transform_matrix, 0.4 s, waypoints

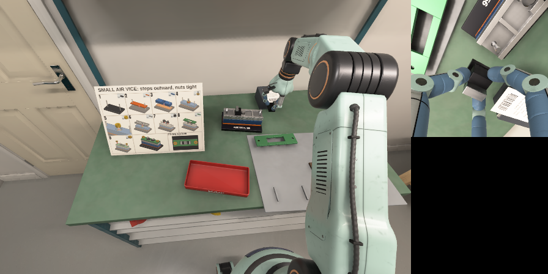R 634 -153 145, 5 3 -100, 100 -6 5, 26, tips 0 -21 146, 18 9 146, -19 10 146. Base. Head -5 52. Camera 44 203 700, 61 -5 -79, -9 -100 0
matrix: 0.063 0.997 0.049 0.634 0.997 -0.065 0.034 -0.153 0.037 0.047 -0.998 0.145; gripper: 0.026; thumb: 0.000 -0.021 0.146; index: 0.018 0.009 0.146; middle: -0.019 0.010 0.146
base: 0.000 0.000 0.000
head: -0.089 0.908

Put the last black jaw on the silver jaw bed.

matrix: 0.135 0.983 0.128 0.652 0.985 -0.146 0.088 -0.077 0.105 0.114 -0.988 0.149; gripper: 0.011; thumb: 0.000 -0.015 0.144; index: 0.008 0.005 0.141; middle: -0.010 0.006 0.141
